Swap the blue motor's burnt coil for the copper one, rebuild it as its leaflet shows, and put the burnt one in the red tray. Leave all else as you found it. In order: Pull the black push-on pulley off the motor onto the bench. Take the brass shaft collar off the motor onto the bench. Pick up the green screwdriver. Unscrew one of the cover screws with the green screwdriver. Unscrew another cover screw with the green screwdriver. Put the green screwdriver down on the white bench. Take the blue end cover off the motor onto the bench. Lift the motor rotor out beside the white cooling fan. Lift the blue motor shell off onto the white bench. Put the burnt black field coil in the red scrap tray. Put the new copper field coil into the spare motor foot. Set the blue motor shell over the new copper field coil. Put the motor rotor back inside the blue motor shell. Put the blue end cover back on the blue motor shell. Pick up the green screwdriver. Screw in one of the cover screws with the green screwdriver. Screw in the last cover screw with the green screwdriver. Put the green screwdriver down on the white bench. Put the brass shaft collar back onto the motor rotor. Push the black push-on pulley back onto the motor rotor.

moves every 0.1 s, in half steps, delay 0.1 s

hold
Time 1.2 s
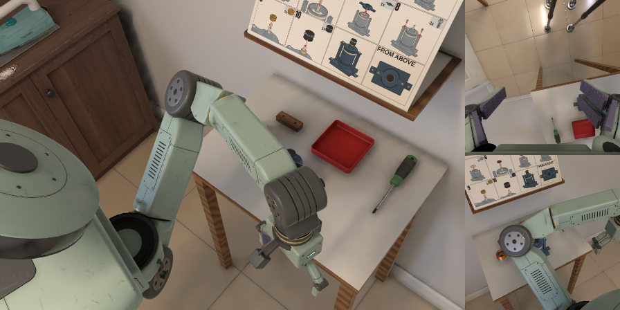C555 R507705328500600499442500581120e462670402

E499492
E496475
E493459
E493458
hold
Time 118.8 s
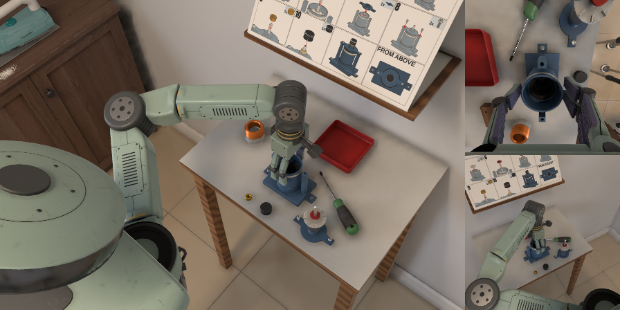C555 R511746410500600500434500425067e421695414

R500500500500500500460
R500500500500500500490
R500500500500500500490
R500500500500500500490
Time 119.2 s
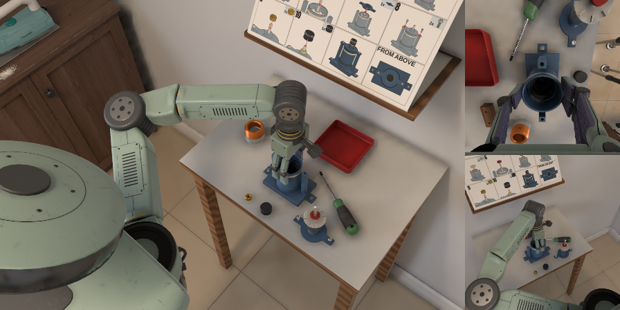C555 R511746410500600500434500425065e421695414

R500496500
R500478500
R500456500
R500444500
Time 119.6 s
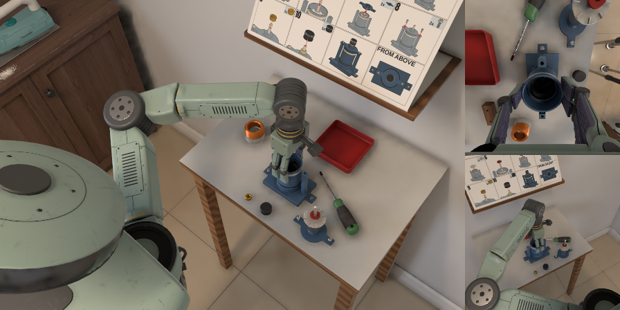C555 R511742410500600500434500425065e421693414

R501444501
R501464501
R501486499
hold
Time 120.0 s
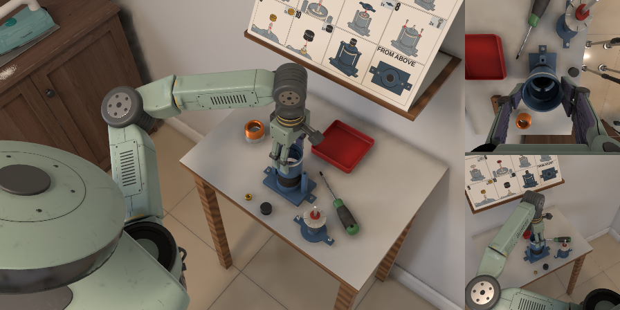C555 R511734410500600500434500425065e422689413

hold
R499474501
R494450503
R478446506
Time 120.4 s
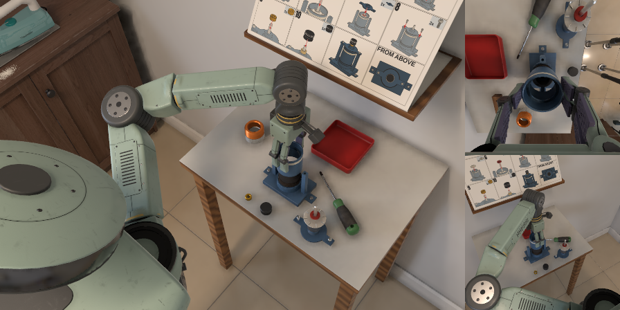C555 R511731410500600500434500425065e422688412

R457462515
R431486524
R413514532
R410544532e411512472
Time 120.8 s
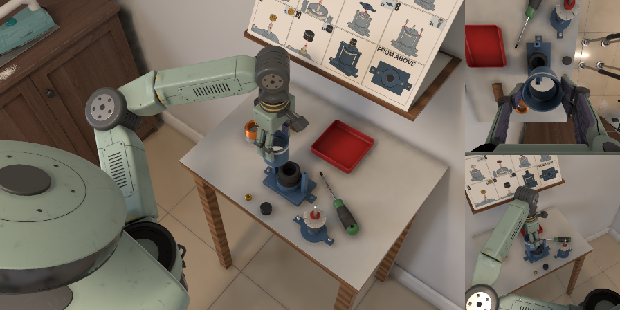C555 R500725413501600500434501425065e415686410

R422564527e420512470
R436580522
R451588517
R465584512
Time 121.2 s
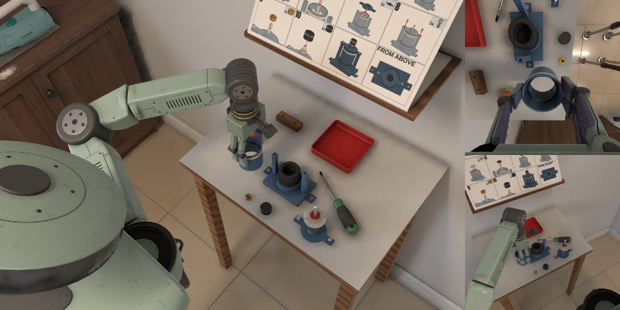C555 R484742419501600500434500425065e395694404

R477568507
R490554504
R496544501
R499526501
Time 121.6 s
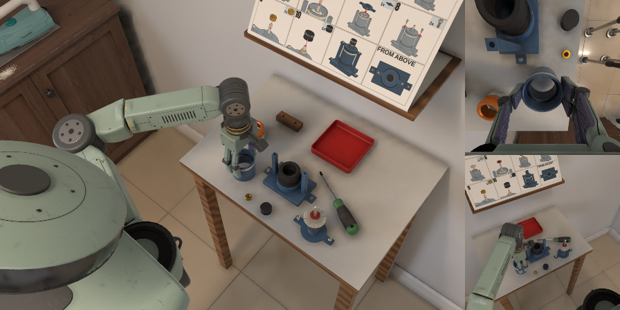C555 R481753420500600500434500425065e392700404

hold
R500500500
hold
R500500500500500500514
R500500500500500500513
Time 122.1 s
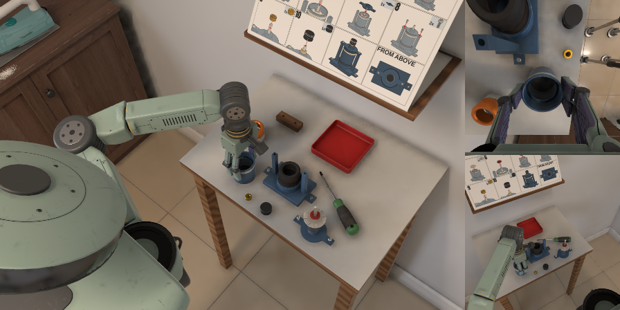C555 R480755420500600500434500425065e392701404

hold
hold
hold
hold
R500476500
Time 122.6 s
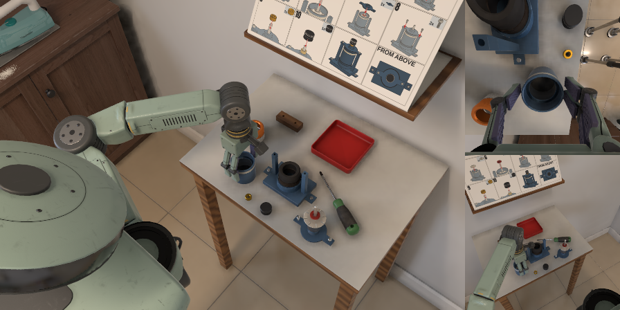C555 R480755420500600500434500425078e392701404

R501448499
R516428494493500493500
R539424487485500484500
R566438478473500470500
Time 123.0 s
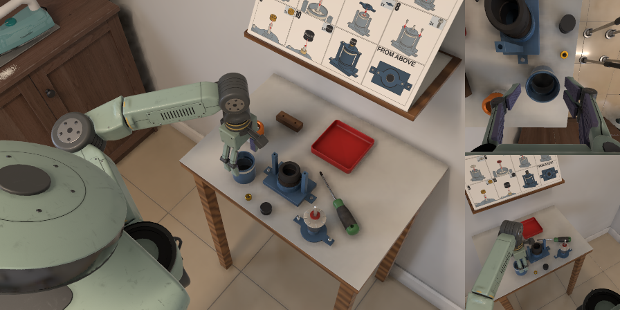C555 R482746419502600498434500425078e392697403

R588458469462500461500
R600482467457500455500
R601500466459500454500
R581522473467500463500
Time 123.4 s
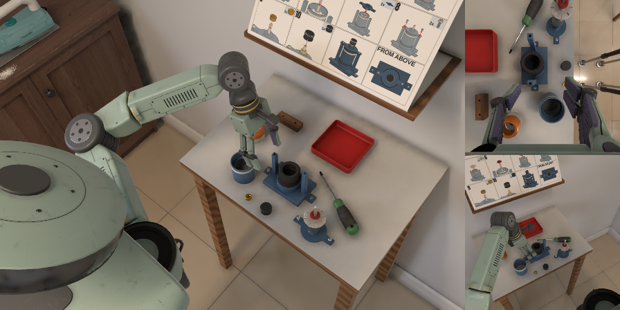C555 R498736414527593475434500425078e398706408

R556540482476500473500
R530556489487500485500
R510562496
R500558500
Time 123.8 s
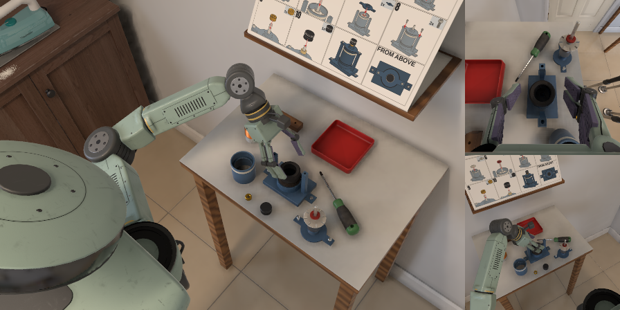C555 R511745410544580460434499425078e401724410

R500550500
R500530500
hold
hold
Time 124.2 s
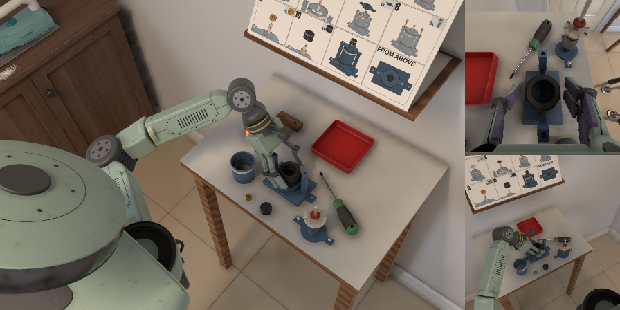C555 R511754410545580460434499425078e400728409

hold
R500500500500500500460
R500500500500500500460
R500500500500500500460
R500500500500500500460
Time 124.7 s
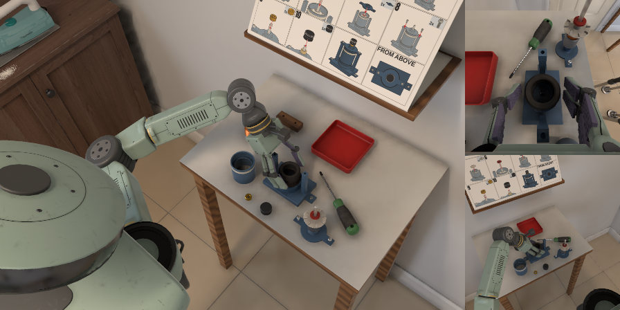C555 R511754410545580460434500425073e400728409

R500500500500500500460
R501500501501500499460
R500500500501500499490
R500500500501498499490
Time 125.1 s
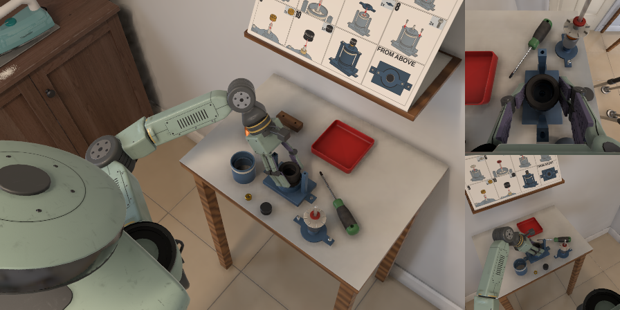C555 R511753410545580460434500425058e400727409

R501502501500498500490
R501502501500500500500
R501496499
R500488500
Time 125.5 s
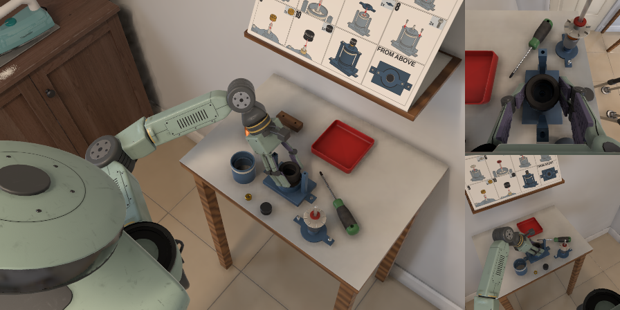C555 R511753410545580460434499425057e400727409

R500480500
R500476500
R500478500
hold
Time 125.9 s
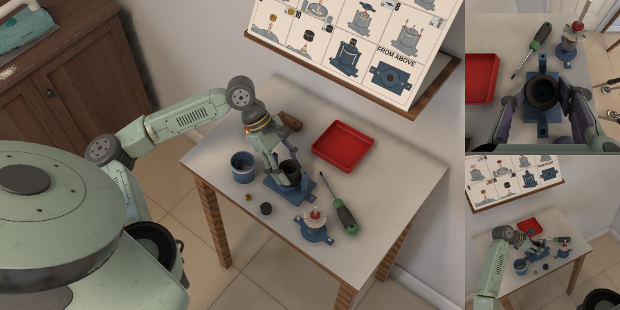C555 R511751410545580460434500425057e400726409

hold
hold
R500470500
R500438500
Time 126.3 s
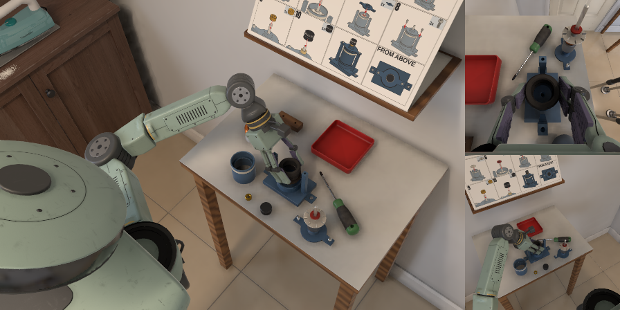C555 R511749410545580460434500425057e400724409

R501414501
R505414503500496500500
R518440511499480499500
R533474522499460499500
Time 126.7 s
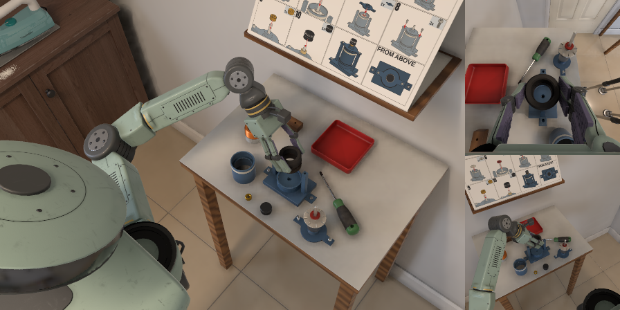C555 R512733411546580462436500423057e403715411

R551512533500438500500
R564532545501422499500
R568538546501414499500
R570538548500412497500
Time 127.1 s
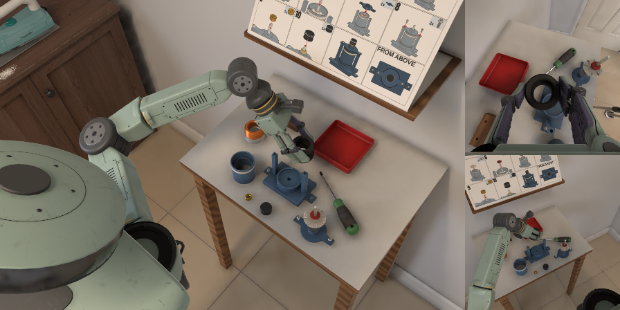C555 R523736418558580486477500403057e402708410

R568538546501414499500
R570540548501414499500
R568538546503414497500
R564536545503418497500e612464518
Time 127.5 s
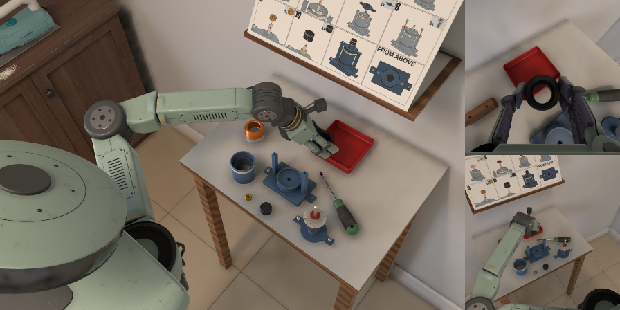C555 R535744427556581518531500405057e411697412

R553528538501432499500
R540520526501448499500
R520508514501470499500
hold
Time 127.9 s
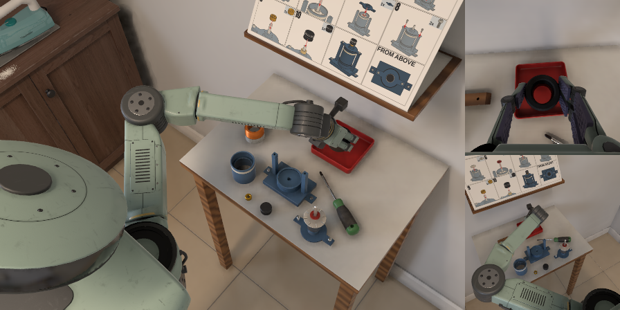C555 R547750435541580543573500431057e432692415

hold
R499498501
R500502500
R499518501
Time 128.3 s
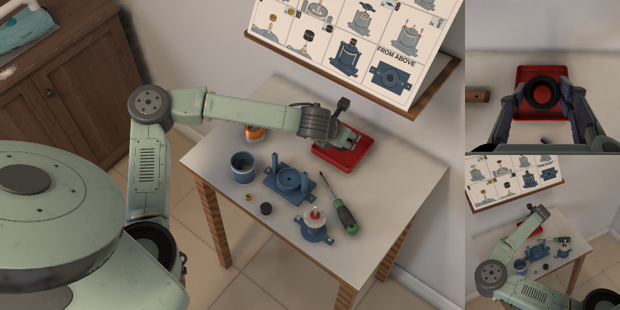C555 R548751436539580545576500435057e434692415

R499534501
R499542501
R500540500
R500524500
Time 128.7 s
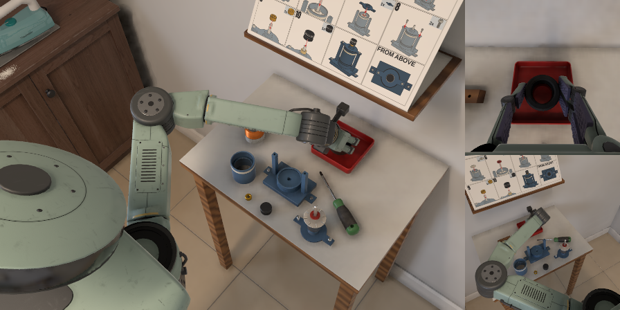C555 R548758436539580545576500435057e434697416

hold
hold
R497502500500500500514
R497502500500500500512
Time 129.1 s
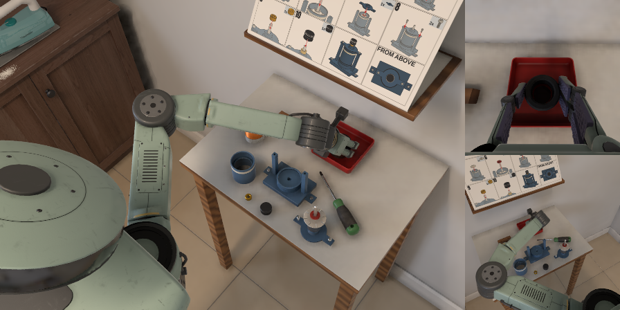C555 R548760436540580545576500435058e434697416

hold
R500500500
hold
hold
R500470500500500500507
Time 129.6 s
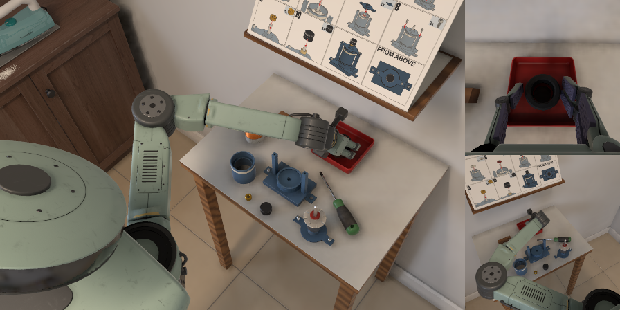C555 R547760436540580545576500435069e434697416

R499442501
R490422504500504500500
R478428509499512501500
R448454520498538504500
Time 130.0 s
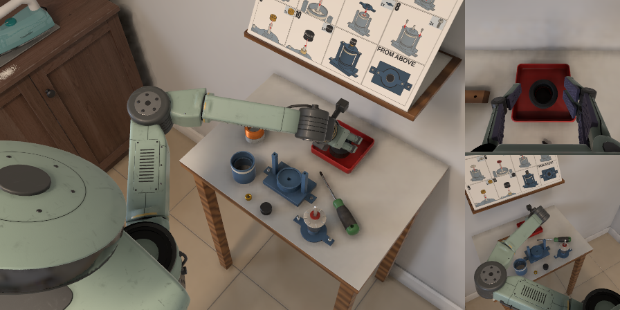C555 R546748436540580545574500433076e430691414

R418484531497562505500
R402502537497572505500
R399508537496572504500
R402510534497572505500
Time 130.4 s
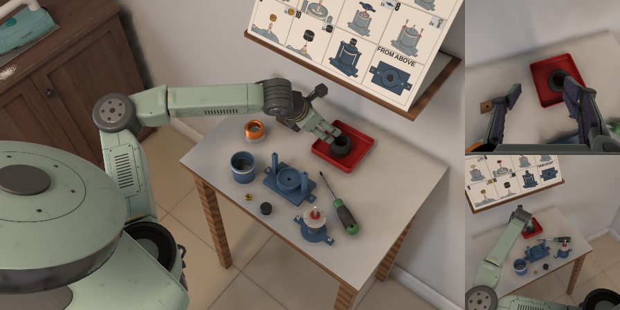C555 R529744442552582524540501409076e406699411

R397510538497574505500
R394510538500576506500
R392510538500578506500
R389512538501580507500
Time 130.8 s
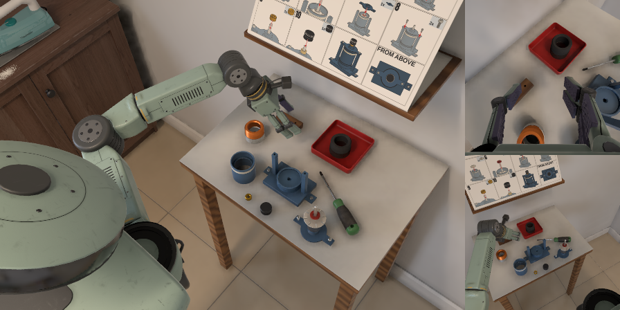C555 R508746450554584495489501401076e398711408

R390512539501578507500
R406510533501566507500
R424508526500552506500
R455506513501532504500
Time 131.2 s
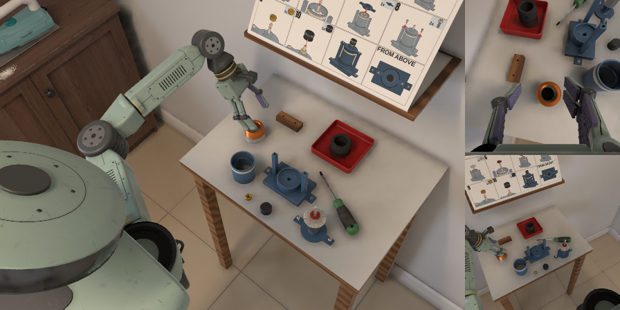C555 R488747456544586473446501416076e400713410

R481504506
R497502500500504503500
R500502500
hold
